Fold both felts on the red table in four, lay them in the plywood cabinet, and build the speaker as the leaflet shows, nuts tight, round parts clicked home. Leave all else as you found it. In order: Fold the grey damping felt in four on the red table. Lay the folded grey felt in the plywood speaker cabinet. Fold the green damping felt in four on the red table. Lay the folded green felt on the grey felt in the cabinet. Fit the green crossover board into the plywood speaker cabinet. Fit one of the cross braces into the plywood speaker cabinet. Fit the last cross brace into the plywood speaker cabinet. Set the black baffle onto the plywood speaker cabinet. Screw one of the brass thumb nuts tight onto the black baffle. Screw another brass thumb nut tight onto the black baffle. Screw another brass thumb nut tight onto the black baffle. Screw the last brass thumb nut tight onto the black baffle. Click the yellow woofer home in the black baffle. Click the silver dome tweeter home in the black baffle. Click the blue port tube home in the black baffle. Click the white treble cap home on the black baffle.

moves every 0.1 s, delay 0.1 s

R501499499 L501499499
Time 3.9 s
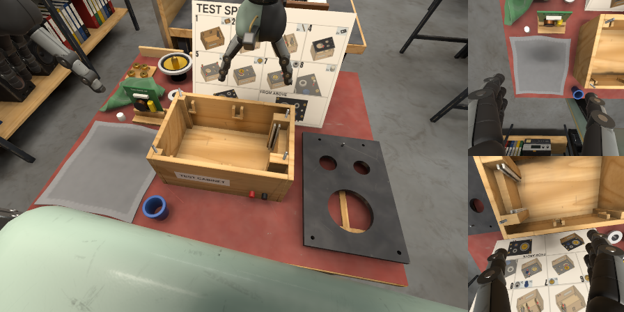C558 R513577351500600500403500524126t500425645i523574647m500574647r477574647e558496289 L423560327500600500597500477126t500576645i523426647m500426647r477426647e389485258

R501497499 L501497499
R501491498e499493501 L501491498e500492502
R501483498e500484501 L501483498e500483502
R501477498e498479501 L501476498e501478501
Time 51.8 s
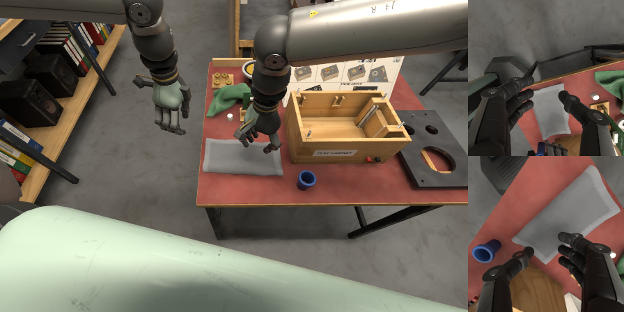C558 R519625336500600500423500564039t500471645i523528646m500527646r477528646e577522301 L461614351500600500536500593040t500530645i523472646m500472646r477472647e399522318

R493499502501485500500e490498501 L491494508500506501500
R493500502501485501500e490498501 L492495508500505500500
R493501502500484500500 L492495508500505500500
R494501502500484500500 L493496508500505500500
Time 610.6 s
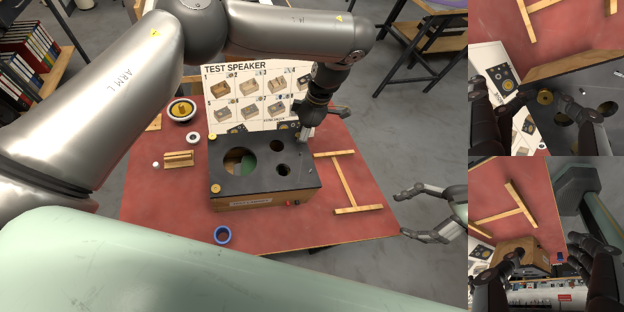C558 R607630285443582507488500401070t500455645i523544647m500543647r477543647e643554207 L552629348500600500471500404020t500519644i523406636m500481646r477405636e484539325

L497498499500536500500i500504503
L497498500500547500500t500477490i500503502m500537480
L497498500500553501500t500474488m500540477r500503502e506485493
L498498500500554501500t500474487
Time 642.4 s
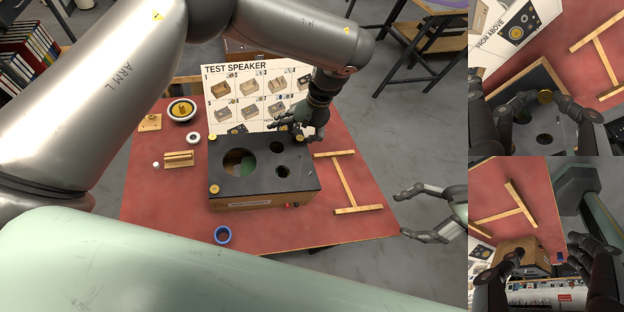C558 R607630285443582507488500401070t500455645i523544647m500543647r477543647e643554207 L553630347500600500581500442019t500519643i523402633m500481645r477402633e487529321

Lt500463477i500507505r500507505
Li500507505r500507505
hold
L498498500500502499500
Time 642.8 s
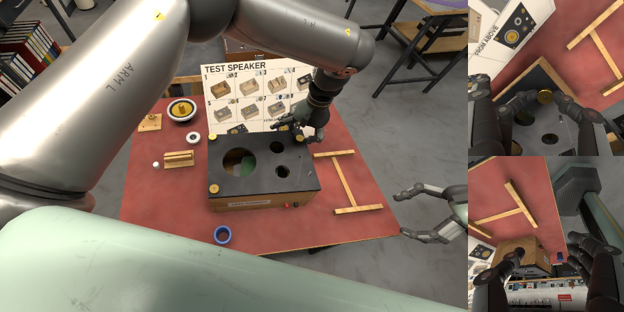C558 R607630285443582507488500401070t500455645i523544647m500543647r477543647e643554207 L553630347499600500577501436019t500518643i523410639m500481645r477410639e487528321

hold
hold
L498498500500504500500
L498498499500508500500
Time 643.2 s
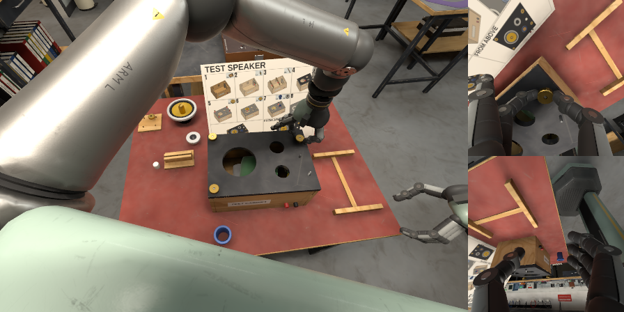C558 R607630285443582507488500401070t500455645i523544647m500543647r477543647e643554207 L553630347500600500576500435019t500518643i523412641m500482645r477412641e487528321

L498498499500512500500
L498498499500515500500
L498498499500513499500
L498498499500510499500
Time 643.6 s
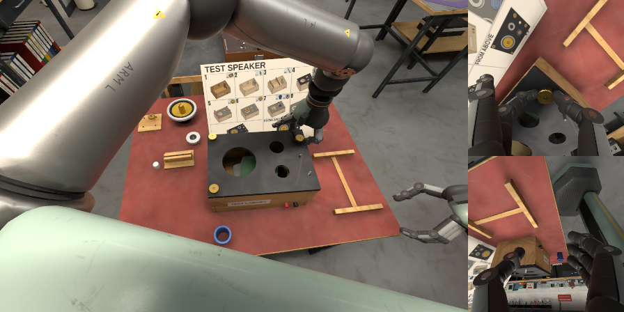C558 R607630285443582507488500401070t500455645i523544647m500543647r477543647e643554207 L553630347499600500565501424019t500518643i523412641m500482645r477412641e488527320

L498498499500506500500
hold
hold
L499498499500505499500
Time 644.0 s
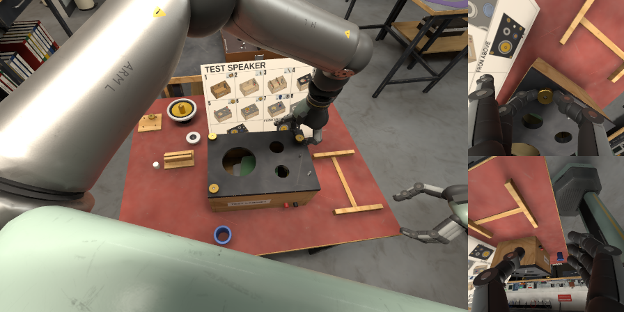C558 R607630285443582507488500401070t500455645i523544647m500543647r477543647e643554207 L553630347500600500558501419019t500518643i523412641m500481645r477412641e488526320

L499498499500509499500
L499498499500512500500
L499498499499515500500
L499498499499514500500
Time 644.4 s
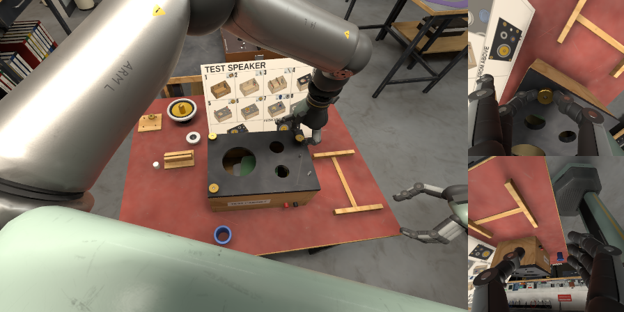C558 R607630285443582507488500401070t500455645i523544647m500543647r477543647e643554207 L553630346500600501550501413019t500518643i523412641m500481645r477412641e488525319

L498498499500510499500
L498498499500506499500
hold
hold
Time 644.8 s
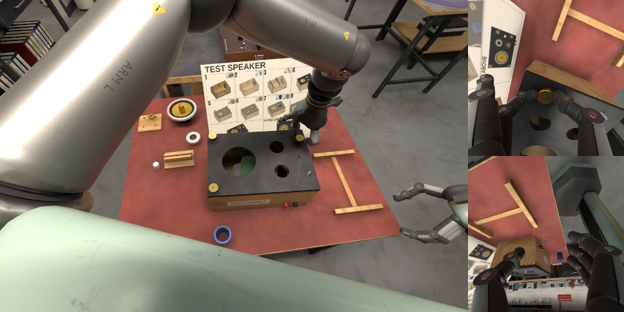C558 R607630285443582507488500401070t500455645i523544647m500543647r477543647e643554207 L553630346500600500538500407019t500518643i523412641m500481645r477412641e488524319

L499498500500505500500
L499498500500509500500
L498498500500513500500
L498498500500516500500
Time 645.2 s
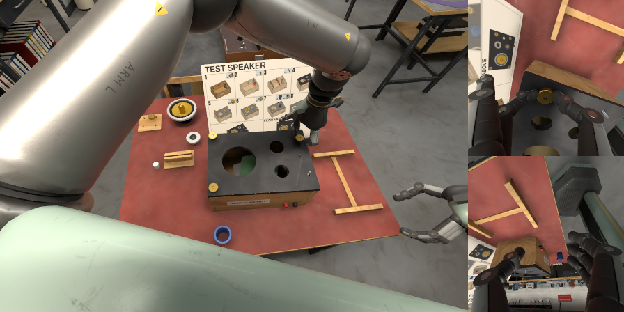C558 R607630285443582507488500401070t500455645i523544647m500543647r477543647e643554207 L553630347500600500533500405019t500518643i523412641m500481645r477412641e489524318

L496498498499514500500
L495498498499510500500m500551458
L495498498500505500500
hold
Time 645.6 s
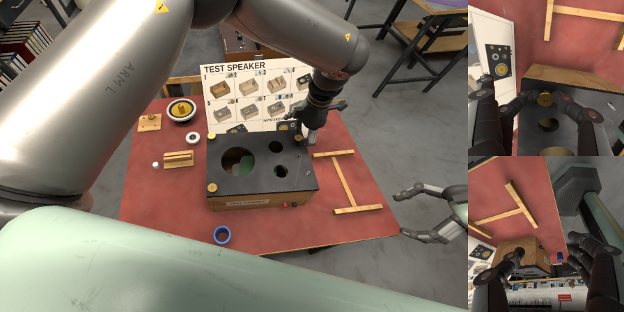C558 R607630285443582507488500401070t500455645i523544647m500543647r477543647e643554207 L553630347500600500514500401017t500518643i523412641m500484645r477412641e489522317

hold
hold
Lt500471484m500543471
L496497499t500489496m500517493
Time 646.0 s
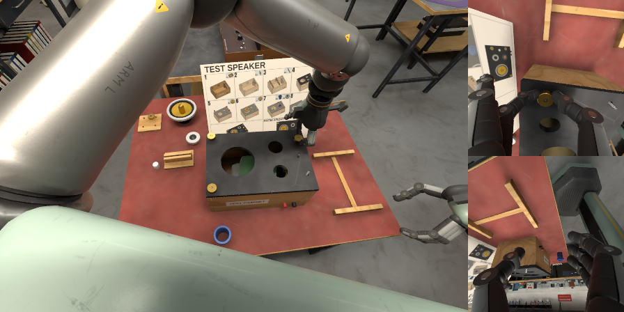C558 R607630285443582507488500401070t500455645i523544647m500543647r477543647e643554207 L553630346500600501513501401016t500518643i523412641m500484645r477412641e489522317

Lt500501500m500500501
L497497499
L497494499t500500499m500500499
L497491499t500500499
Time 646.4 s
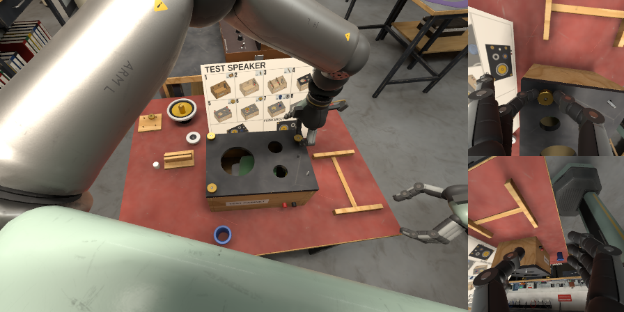C558 R607630285443582507488500401070t500455645i523544647m500543647r477543647e643554207 L553629347500600501513501401022t500520644i523412641m500481647r477412641e489522317

L497486499t500502500m500499499
L496484498t500507501i500495497m500493500r500495497
L497489498t500507501i500492495m500492501r500492494
L498496499t500506501i500491493m500493501r500490493
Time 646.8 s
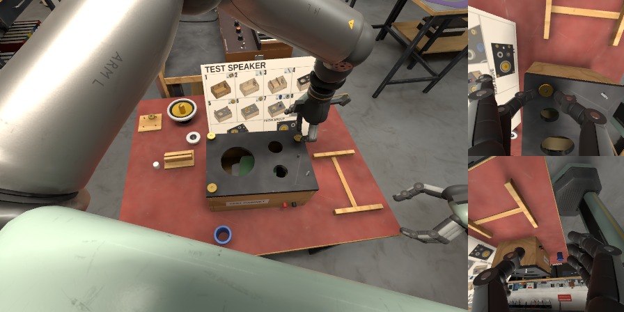C558 R607630285443582507488500401070t500455645i523544647m500543647r477543647e643554207 L552623347500600501513501401028t500524644i523410639m500478646r477409639e487518317

Lt500504501i500492493
Lt500503501i500492493r500495496
L498498499r500494495
L492494499500496500500i500496497
